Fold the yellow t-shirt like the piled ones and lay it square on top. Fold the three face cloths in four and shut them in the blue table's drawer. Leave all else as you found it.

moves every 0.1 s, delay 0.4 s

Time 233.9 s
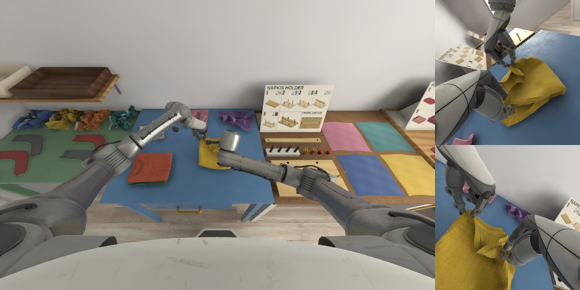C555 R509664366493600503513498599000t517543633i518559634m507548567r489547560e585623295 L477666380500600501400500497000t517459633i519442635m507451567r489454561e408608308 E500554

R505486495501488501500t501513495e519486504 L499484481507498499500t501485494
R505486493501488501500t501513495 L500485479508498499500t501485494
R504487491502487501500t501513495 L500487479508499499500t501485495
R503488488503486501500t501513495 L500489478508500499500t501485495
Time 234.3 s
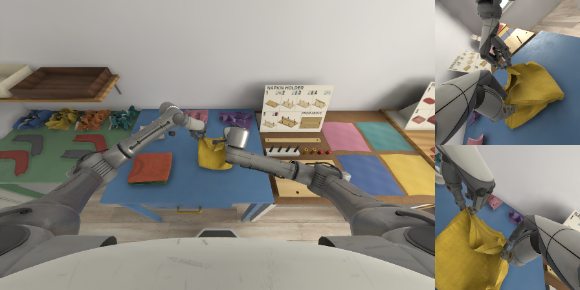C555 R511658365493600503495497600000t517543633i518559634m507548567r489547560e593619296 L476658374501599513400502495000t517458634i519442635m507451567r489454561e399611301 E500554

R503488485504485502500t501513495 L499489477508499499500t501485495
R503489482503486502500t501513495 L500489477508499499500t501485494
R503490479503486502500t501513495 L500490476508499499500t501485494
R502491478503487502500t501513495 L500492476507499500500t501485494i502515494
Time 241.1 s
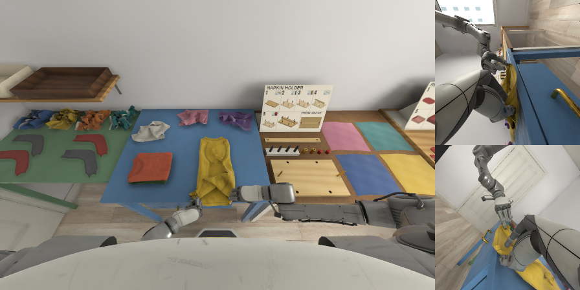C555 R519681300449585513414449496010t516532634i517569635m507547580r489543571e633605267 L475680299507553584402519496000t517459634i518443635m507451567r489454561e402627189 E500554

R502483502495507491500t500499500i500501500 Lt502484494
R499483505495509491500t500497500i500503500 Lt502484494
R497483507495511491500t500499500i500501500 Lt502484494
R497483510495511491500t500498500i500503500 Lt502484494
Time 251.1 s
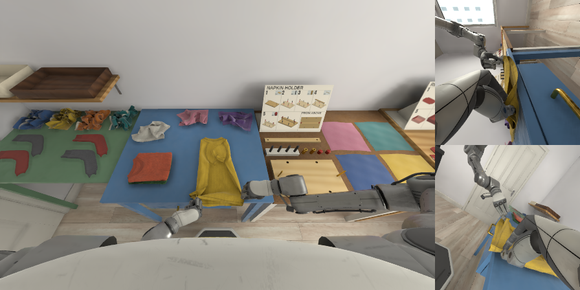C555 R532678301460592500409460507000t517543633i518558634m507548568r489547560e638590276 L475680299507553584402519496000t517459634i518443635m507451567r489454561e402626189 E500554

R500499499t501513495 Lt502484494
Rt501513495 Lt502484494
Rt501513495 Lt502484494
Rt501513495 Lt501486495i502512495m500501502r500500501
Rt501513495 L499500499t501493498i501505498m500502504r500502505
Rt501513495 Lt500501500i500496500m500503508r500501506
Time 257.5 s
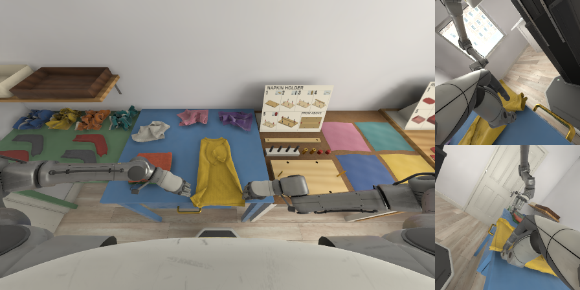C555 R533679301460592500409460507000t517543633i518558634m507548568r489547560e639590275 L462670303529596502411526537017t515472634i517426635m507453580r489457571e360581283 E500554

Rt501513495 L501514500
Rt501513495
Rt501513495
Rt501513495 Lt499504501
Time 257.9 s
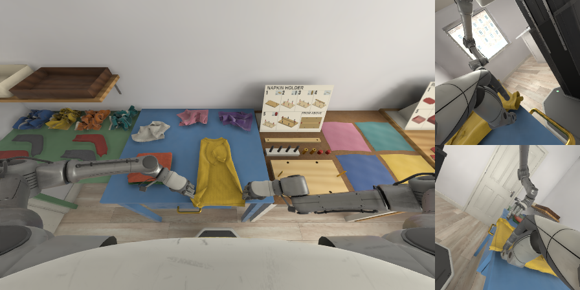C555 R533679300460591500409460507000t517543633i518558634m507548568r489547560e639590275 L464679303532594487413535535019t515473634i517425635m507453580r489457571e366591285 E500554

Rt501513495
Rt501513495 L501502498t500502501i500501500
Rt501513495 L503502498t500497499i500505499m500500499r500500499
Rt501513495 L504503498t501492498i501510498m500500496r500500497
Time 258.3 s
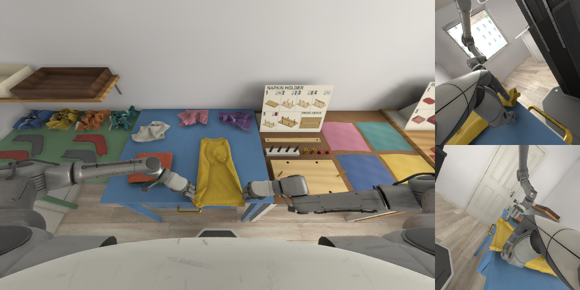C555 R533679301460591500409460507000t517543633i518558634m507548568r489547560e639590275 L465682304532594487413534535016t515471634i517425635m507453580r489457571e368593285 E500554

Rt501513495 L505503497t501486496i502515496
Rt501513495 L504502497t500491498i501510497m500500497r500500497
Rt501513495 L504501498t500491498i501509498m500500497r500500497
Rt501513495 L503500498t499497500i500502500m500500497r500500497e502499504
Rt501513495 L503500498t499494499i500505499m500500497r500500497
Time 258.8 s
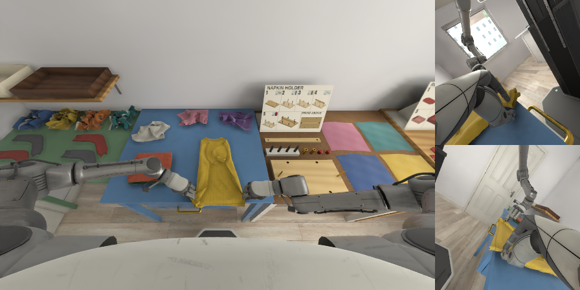C555 R533679301460591500409460507000t517543633i518558634m507548568r489547560e639590275 L466683303532594487413534535007t516466632i517432634m507453578r489457569e368593285 E500554

Rt501513495 L503500498t499494499i500505499m500500497r500499497
Rt501513495 L504500499t500494498i501506498m500500497r500499497
Rt501513495 L504500498t500494498m500500497r500499497
Rt501513495 L504501498t500494498i501506498m500500497
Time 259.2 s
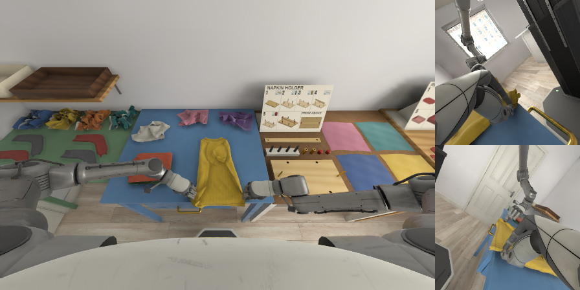C555 R533679301460591500409460507000t517543633i518558634m507548568r489547560e639589275 L467683303532594487413535535000t518457631i518442632m507452574r489457566e369594286 E500554

Rt501513495 L503501498t500494498r500499498
Rt501513495 L503501498t500493498m500499498
Rt501513495 L503501498501500501500t500493498i501507498r500498499
Rt501513495 Lt500493498
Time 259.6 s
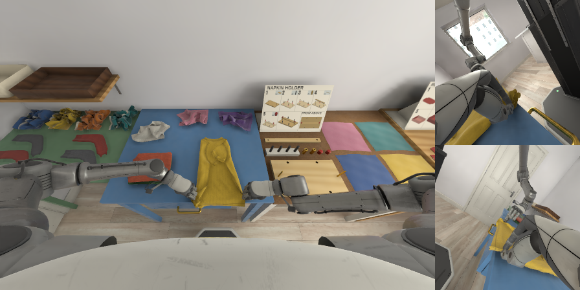C555 R533679301460591500409460507000t517543633i518558634m507548568r489547560e639590275 L469684302532594487413535535000t518455631i519443632m507452570r489455562e370595287 E500554

Rt501513495 Lt499493498i501508497
Rt501513495 Lt500493498i502509497
Rt501513495 Lt500493498
Rt501513495 Lt500492497
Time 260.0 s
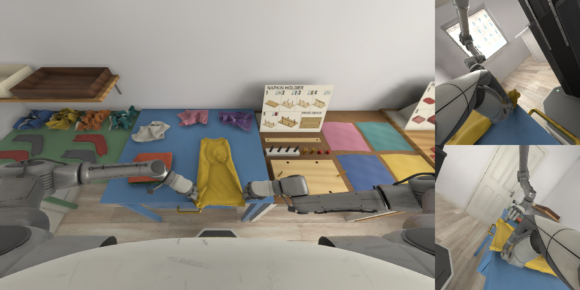C555 R533679301460591500409460507000t517543633i518558634m507548568r489547560e639590275 L470684302531594488413534535000t518454631i518443633m507451568r489454560e370595287 E500554

Rt501513495 L500501499t500492497i501510496
Rt501513495 Lt500492497
Rt501513495 Lt500492497
Rt501513495 Lt500492497
Rt501513495 Lt500492497
Rt501513495 L501499499500500501500t500492497
Rt501513495 L503493499502500504500t500492497
Rt501513495 L505489498503500507500t500491497
Rt501513495 L507487497504500509500t500491497
Rt501513495 L508488496504500511500t500491497i502510496
Rt501513495 L508491496505500512500t500491497
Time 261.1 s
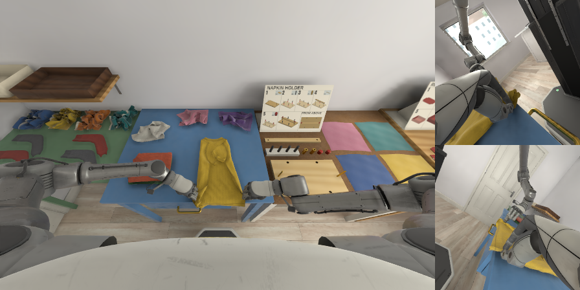C555 R533679301460591500409460507000t517543633i518558634m507548568r489547560e639590275 L470684302531594488412533535000t518454632i518443633m507451568r489453560e370594288 E500554

Rt501513495 L508494495505500512500t500491497e507502507
Rt501513495 L507496496505499510500t499505502i498496502m499502512r500503511e507506504
Rt501513495 L504498498503499506500t500502502i499498502e505505502
Rt501513495 L501499499i499499502e502503500
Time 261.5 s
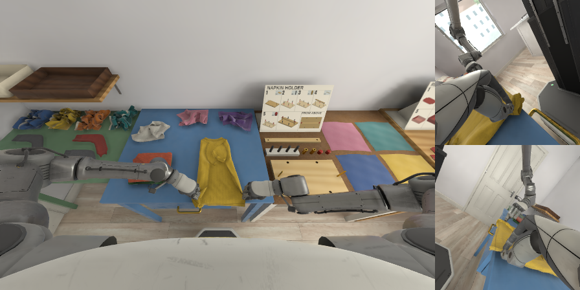C555 R533679301460591500409460507000t517543633i518558634m507548568r489547560e639589275 L472680301518598492409520537000t518454632i518443633m507451568r489453560e371588294 E500554

Rt501513495 Lt500498501i500503501m500499503
Rt501513495 Lt500497501i500505500
Rt501513495 L499499499500499500500t500499500i501503499
Rt501513495 L498499500500496499500t500501499i500501499
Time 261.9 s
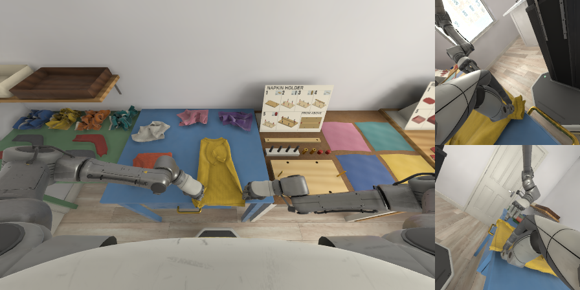C555 R533679301460591500409460507000t517543633i518558634m507548568r489547560e639590275 L474678300504600498407505537000t517457633i518440635m507454577r489456569e374590296 E500554

Rt501513495 L497500500500492498500t500500499
Rt501513495 L497500500500490498500t499503500i499497500
Rt501513495 L497500500500490498500i500498500
Rt501513495 L497500500500490498500t499505500i499495500
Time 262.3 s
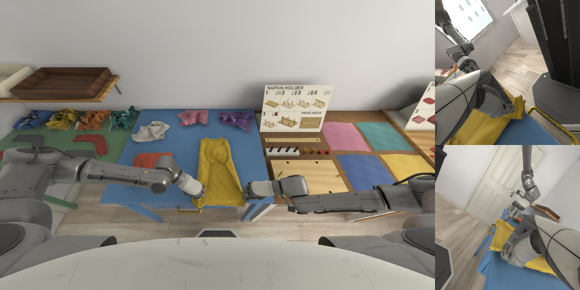C555 R533679301460591500409460507000t517543633i518558634m507548568r489547560e639590275 L474678301504600498407504536000t517456635i518442636m507453580r489456571e373590295 E500554

Rt501513495 L497500501500490498500t500502500i500499500
Rt501513495 L497500501500490498500t499504500i499496500
Rt501513495 L498499500500490498500t500501500i500499500
Rt501513495 L498499499500490498500t499504500i499495500
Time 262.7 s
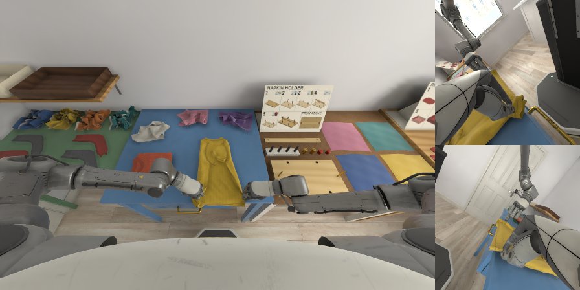C555 R533679301460591500409460507000t517543633i518558634m507548568r489547560e639590275 L473678301507600498403507524000t517458635i517440636m507453580r489456571e370593289 E500554

Rt501513495 L498501499500491498500t500501500i500499500
Rt501513495 L499503499500492498500t499504500i499496500
Rt501513495 L499505499500493499500t499506500i499493500
Rt501513495 L500510499t498508500i499491500
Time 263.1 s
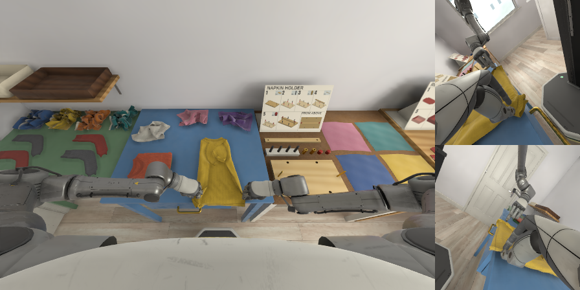C555 R533679301460591500409460507000t517543633i518558634m507548568r489547560e639590275 L472678302510600499401510509001t516462635i517437636m507453580r489456571e367596281 E500554

Rt501513495 L500513499501499500500
Rt501513495 L500509499i500496500
Rt501513495
Rt501513495
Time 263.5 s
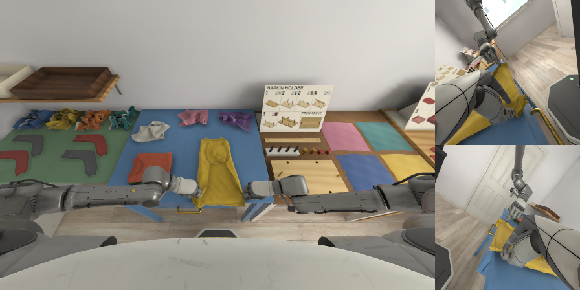C555 R533679301460591500409460507000t517543633i518558634m507548568r489547560e639590275 L472679302512599500401512497007t516466635i517434635m507453580r489456571e366600273 E500554

Rt501513495
Rt501513495 Li500499500
Rt501513495
Rt501513495
Rt501513495 L499499498
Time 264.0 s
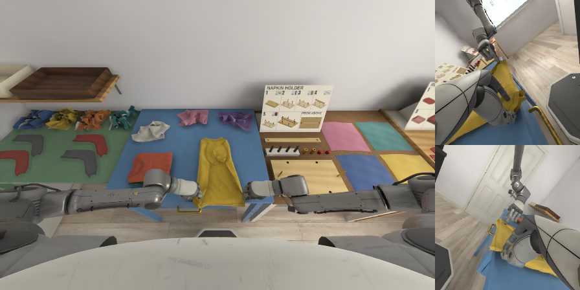C555 R533679301460591500409460507000t517543633i518558634m507548568r489547560e639590275 L472683302512599500401512496016t515472635i516427635m507453580r489456571e367603272 E500554

Rt501513495 Li499499500
Rt501513495
Rt501513495
Rt501513495
Rt501513495 L500500499
Rt501513495 L500501499
Rt501513495 L500502499
Rt501513495 L500502499
Rt501513495
Rt501513495 Lt500499499
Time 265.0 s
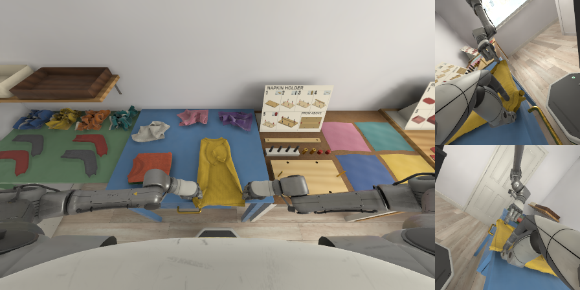C555 R533679301460591500409460507000t517543633i518558634m507548568r489547560e639590275 L472683302512599500401512496017t515472635i516426635m507453580r489456571e366603272 E500554

Rt501513495 Lt500497500i500501500
Rt501513495 L502501499t501492499i501507499m500500499r500500499
Rt501513495 Lt501486497i502512497m500500496r500500497
Rt501513495 L503501500t502483495i503517495
Rt501513495 L502500499t501487496i502514496m500500497r500500497
Rt501513495 L502500499t500492498i501508498m500500497r500500497
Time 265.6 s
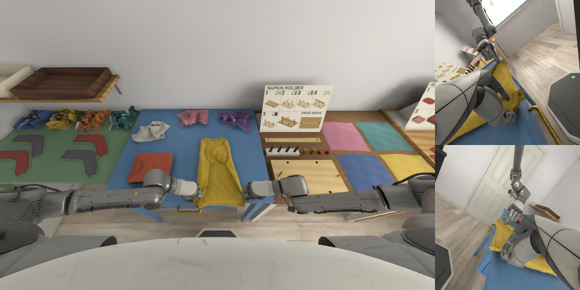C555 R533679301460591500409460507000t517543633i518558634m507548568r489547560e639590275 L472683302512599500401512496016t515471634i516427635m507453580r489456571e367603272 E500554

Rt501513495 L502500499t500494498i501506498m500500497r500500497
Rt501513495 L502501499t500493498i501507498m500500497r500500497
Rt501513495 L503501499t500492498i501508498m500500497r500499497
Rt501513495 Lt500492498m500500497r500499497
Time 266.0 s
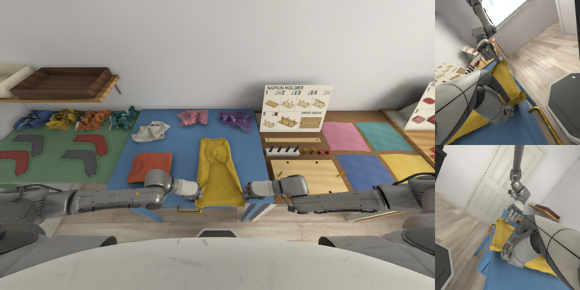C555 R533679301460591500409460507000t517543633i518558634m507548568r489547560e639590275 L473684302512599500401512496000t518457631i518439632m507453576r489456568e367604272 E500554

Rt501513495 L502500499t500491497i501508497m500500497r500499497
Rt501513495 L502501499t500490497i501509497m500500497
Rt501513495 L502501499t500490497m500499497r500499498
Rt501513495 L502500499t500490497
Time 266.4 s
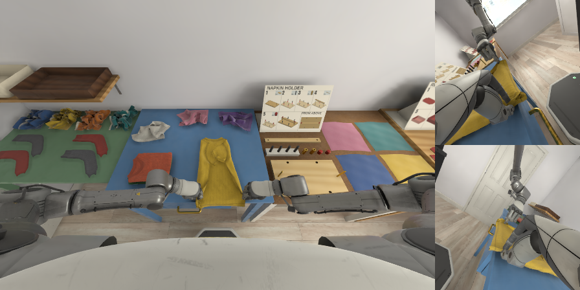C555 R533679301460591500409460507000t517543633i518558634m507548568r489547560e639590275 L474684302512599501401512497000t517457632i518440633m507453572r489456564e368605272 E500554

Rt501513495 Lt501489497i502510497r500499499
Rt501513495 Lt501489496
Rt501513495 L500501499t501489496i502511496
Rt501513495 Lt501488496
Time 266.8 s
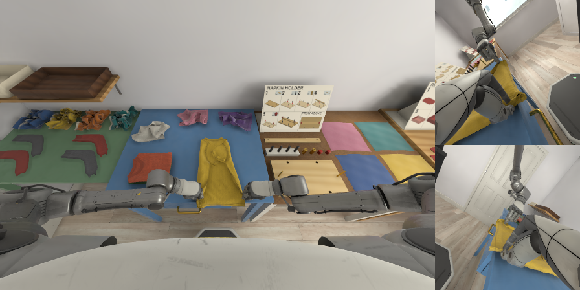C555 R533679301460591500409460507000t517543633i518558634m507548568r489547560e639590275 L475684302512599500401512496000t517457632i518440633m507452568r489455561e368605272 E500554

Rt501513495 Lt501488496
Rt501513495 Lt501488496
Rt501513495 Lt501488496i502512496
Rt501513495 Lt501488496
Rt501513495 Lt501488496
Rt501513495 Lt501488496
Rt501513495 L500501499t501487495
Rt501513495 Lt501487495
Rt501513495 L501498498500500501500t501487495i502513495
Rt501513495 L503493498500500505500t501487495
Rt501513495 L504489498500500508500t501487495
Rt501513495 L505487498500500508500t501487495
Rt501513495 L503489498500500507500t501487495
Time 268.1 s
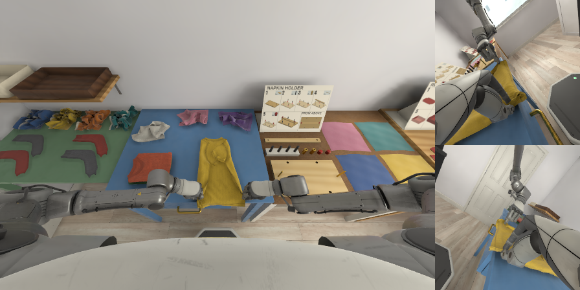C555 R533679301460591500409460507000t517543633i518558634m507548568r489547560e639590275 L475684302512599500401512496000t517457633i518440634m507452568r489454560e369605272 E500554

Rt501513495 L501493498t501487495
Rt501513495 Lt501487495
Rt501513495 Lt501487495
Rt501513495 Lt501487495
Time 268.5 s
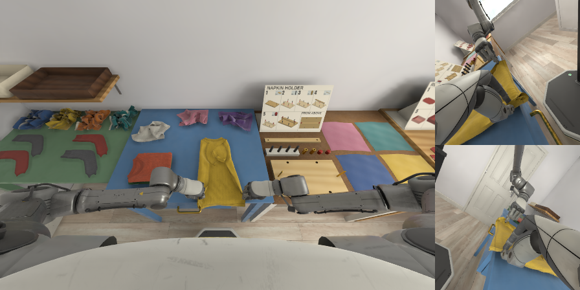C555 R533679301460591500409460507000t517543633i518558634m507548568r489547560e639590275 L476679301502600500400502496000t517457633i518440634m507452568r489454560e370607274 E500554

Rt501513495 L502500499500500503500t501487495
Rt501513495 L505499498499500508500t501487495
Rt501513495 L509499498499500512500t501487495
Rt501513495 L510499498499500514500t501487495
Rt501513495 L509499497500500514500t501487495
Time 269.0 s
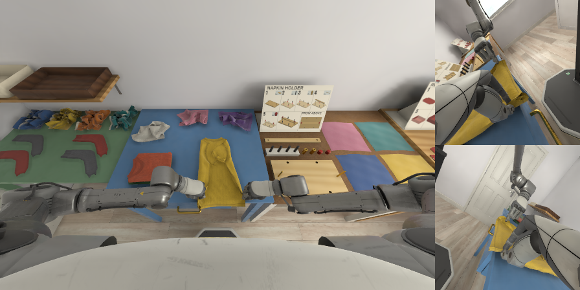C555 R533679301460591500409460507000t517543633i518558634m507548568r489547560e639590275 L476678301500600500400500496000t517457633i518440634m507452568r489454560e371607275 E500554

Rt501513495 L508500497500500514500t501487495
Rt501513495 L508501497500500514500t501487495
Rt501513495 L509502498499500515500t501487495
Rt501513495 L509503499499500515500t501487495
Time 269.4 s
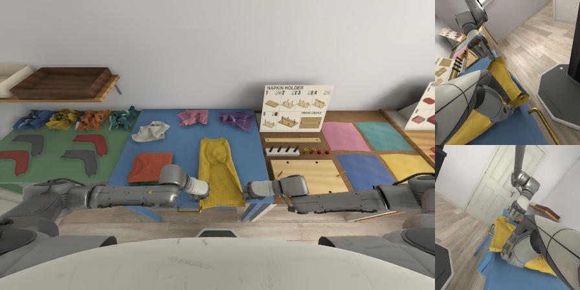C555 R533679301460591500409460507000t517543633i518558634m507548568r489547560e639590275 L479678300485599499401485496000t517457633i518440634m507452568r489454560e378611281 E500554

Rt501513495 L508504498500500514500t501487495
Rt501513495 L506503498500500511500t501487495
Rt501513495 L503501498500500506500t501487495
Rt501513495 Lt501487495
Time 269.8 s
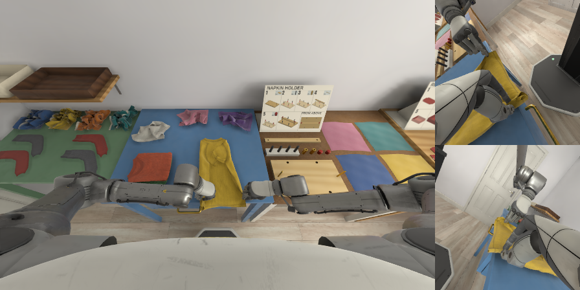C555 R533679301460591500409460507000t517543633i518558634m507548568r489547560e639590275 L481679300465594498407465496000t517457633i518440634m507452568r489454560e390615289 E500554

Rt501513495 Lt501487495
Rt501513495 Lt501487495
Rt501513495 Lt501487495
Rt501513495 Lt501487495
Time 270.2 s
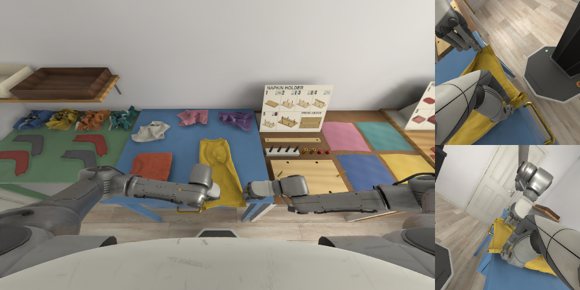C555 R533679300460591500409460507000t517543633i518558634m507548568r489547560e638590275 L483680299450587498413450496000t517457633i518440634m507452568r489454560e400618294 E500554

Rt501513495 Lt501487495
Rt501513495 Lt501487495
Rt501513495 Lt501487495
Rt501513495 Lt501487495
Rt501513495 Lt501487495
Rt501513495 Lt501487495
Rt501513495 Lt501487495
Rt501513495 Lt501487495
Rt501513495 Lt501487495
Rt501513495 Lt501487495
Rt501513495 Lt501487495
Rt501513495 Lt501487495
Rt501513495 L497500500t501487495
Rt501513495 L491500500500500498500t501487495
Rt501513495 L486499501500500496500t501487495
Rt501513495 L483499501500500496500t501487495
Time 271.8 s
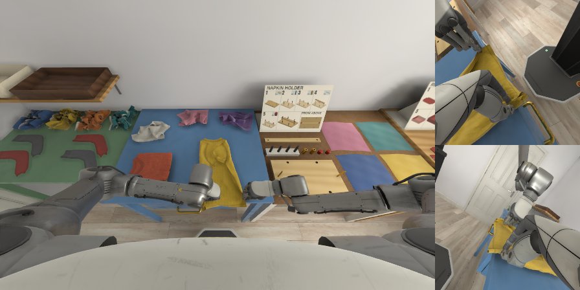C555 R533679301460591500409460507000t517543633i518558634m507548568r489547560e638590275 L483680299450587498413450496000t517457633i518440634m507452568r489454560e400618294 E500554

Rt501513495 L483499501500500496500t501487495
Rt501513495 L484499501500500495500t501487495
Rt501513495 L486499501501500495500t501487495
Rt501513495 L490500501501501498500t501487495
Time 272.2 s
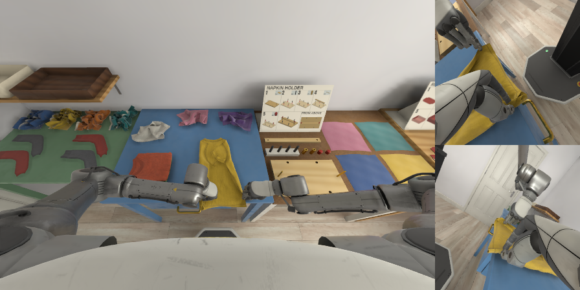C555 R533679301459591500409460507000t517543633i518558634m507548568r489547560e638590275 L480680300453588498412453496000t517457633i518440634m507452568r489454560e396616293 E500554

Rt501513495 L496500500500500503500t501487495
Rt501513495 L504501499499500508500t501487495
Rt501513495 L508501498499500509500t501487495
Rt501513495 Lt501487495
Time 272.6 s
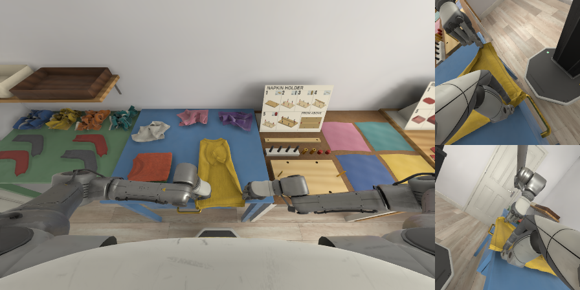C555 R533679301460591500409460507000t517543633i518558634m507548568r489547560e639590275 L474680301459591499409459496000t517457633i518440634m507452568r489454560e387613289 E500554

Rt501513495 Lt501487495
Rt501513495 L499499498t501487495
Rt501513495 Lt501487495
Rt501513495 Lt501487495
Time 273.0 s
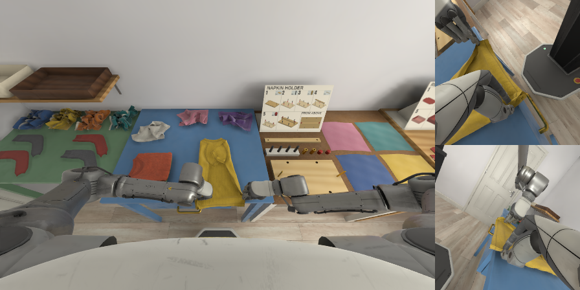C555 R533679301460591500409460507000t517543633i518558634m507548568r489547560e638590275 L475680301450587498413450497000t517457633i518440634m507452568r489454560e392614292 E500554

Rt501513495 Lt501487495
Rt501513495 L501501499t501487495
Rt501513495 L502502499t501487495
Rt501513495 L503502498501500500500t501490497i501510497m500500502r500500501
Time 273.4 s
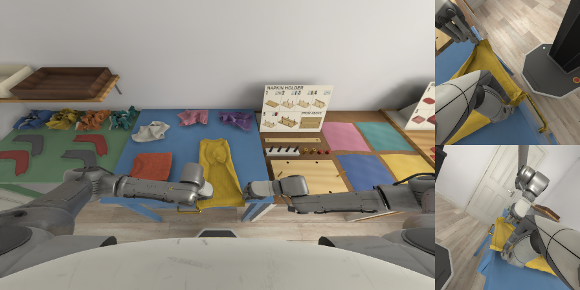C555 R533679301460591500409460507000t517543633i518558634m507548568r489547560e639590275 L475680300450587498413450497000t517457633i518440634m507452568r489454560e393614293 E500554

Rt501513495 L504502498t500498499i500502499m500501505r500501506
Rt501513495 L505502498t499507501i499495501m500500507r500503508
Rt501513495 L505502499t499505501m500501509r500501506
Rt501513495 L505501499500500498500t498509501i498492501r500501506
